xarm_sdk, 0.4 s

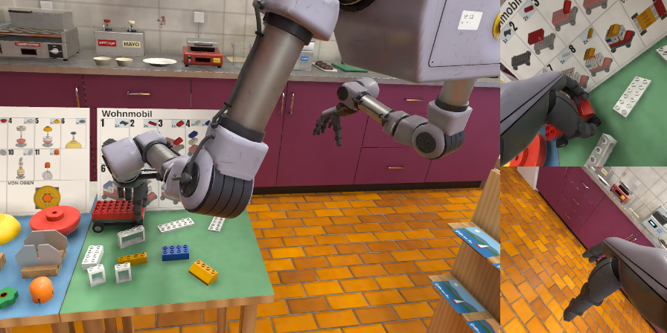R 494 -316 149, 0 0 -100, 100 0 0, 96, tips 15 -12 123, 26 105 124, 5 106 125, -16 106 122, -40 102 103. L 437 379 61, 0 0 -100, -93 37 1, 48, tips 15 -15 125, 23 -79 125, 5 -77 121, -11 -40 66, -27 -38 60. Base. Camera -393 584 597, 76 -49 -43, -52 -85 7
right.set_servo_cartesian([494.1, -315.8, 148.7, 179.9, 0.0, 90.0])
right.set_gripper_position(850)
right.move_thumb(15.0, -12.0, 123.1)
right.move_index(25.9, 105.4, 124.4)
right.move_middle(5.0, 106.3, 125.3)
right.move_ring(-16.1, 106.2, 121.7)
right.move_little(-39.7, 102.0, 103.2)
left.set_servo_cartesian([436.9, 378.8, 61.1, 179.7, 0.1, -111.9])
left.set_gripper_position(425)
left.move_thumb(15.2, -14.8, 124.8)
left.move_index(23.4, -79.0, 125.5)
left.move_middle(5.0, -76.8, 121.2)
left.move_ring(-11.3, -39.9, 66.0)
left.move_little(-27.1, -37.9, 59.7)
base.move(0.0, 0.0, 0.0)

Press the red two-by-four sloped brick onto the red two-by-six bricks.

right.set_servo_cartesian([490.6, -317.0, 148.1, 180.0, 0.0, 90.0])
left.set_servo_cartesian([423.6, 378.0, 44.4, 177.2, -1.1, -111.7])
left.set_gripper_position(472)
left.move_thumb(15.3, -14.6, 124.8)
left.move_index(23.2, -78.9, 125.5)
left.move_middle(5.0, -86.4, 129.7)
left.move_ring(-11.3, -39.9, 66.1)
left.move_little(-27.1, -38.0, 59.7)
base.move(-0.1, 0.0, 0.0)
